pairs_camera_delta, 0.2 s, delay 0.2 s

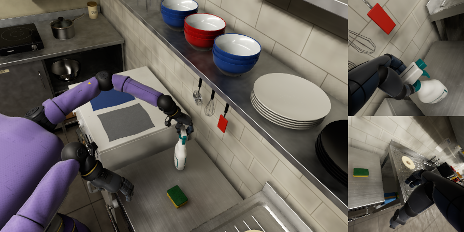R -192 246 847, -7 72 69, 96 23 -14, 83, tips 17 -11 104, 26 92 107, 7 92 107. L 48 78 1261, -7 71 70, -99 2 -13, 18, tips 17 -19 106, 26 -52 107, 7 -52 107. Camera 1167, 7 -72 -69

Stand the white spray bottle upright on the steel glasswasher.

R: position x=-1 y=+0 z=+0 rotation rx=+0.0 ry=+0.1 rz=-0.1 | L: position x=+0 y=+3 z=+2 rotation rx=-0.1 ry=+0.0 rz=-0.1 grip=-15 thumb thumb_x=+2 thumb_y=-30 thumb_z=-10 index index_x=+0 index_y=+21 index_z=-11 middle middle_x=+0 middle_y=+12 middle_z=-5
